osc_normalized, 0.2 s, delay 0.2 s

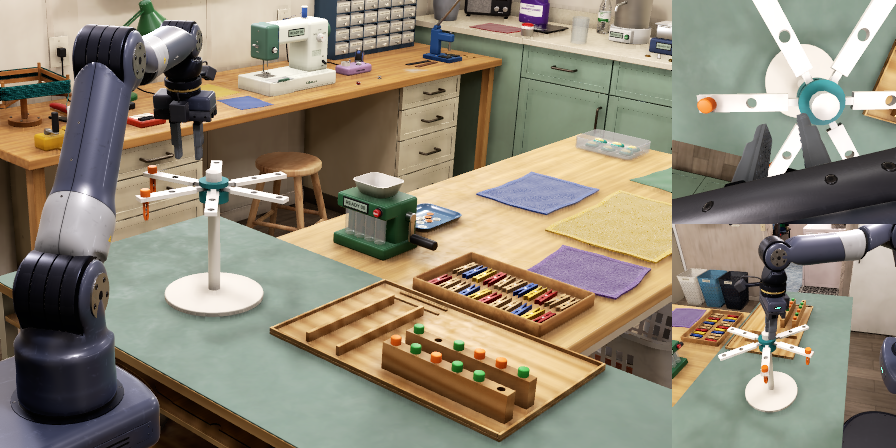R 553 296 302, 11 3 -99, 52 -85 3, 30. Base. Camera -689 -1161 869, 71 61 -35, 66 -75 4

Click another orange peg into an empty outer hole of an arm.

[0.044, -0.346, -0.021, -0.008, -0.037, -0.132, 0.46, 0.000, 0.000, 0.000]
